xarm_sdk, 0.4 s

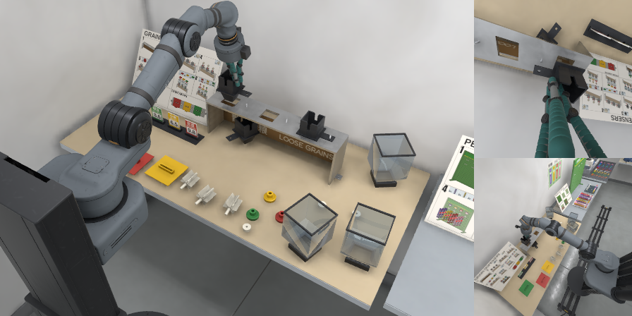R 797 50 264, 27 -1 -96, -82 52 -23, 9. Base. Camera -354 -652 1164, 62 38 -69, 52 -85 -1
arm.set_servo_cartesian([797.0, 50.2, 264.4, -166.4, 7.8, -120.7])
arm.set_gripper_position(58)
base.move(0.0, 0.0, 0.0)

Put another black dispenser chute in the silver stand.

arm.set_servo_cartesian([796.7, 51.1, 253.2, -166.4, 7.9, -120.7])
arm.set_gripper_position(0)
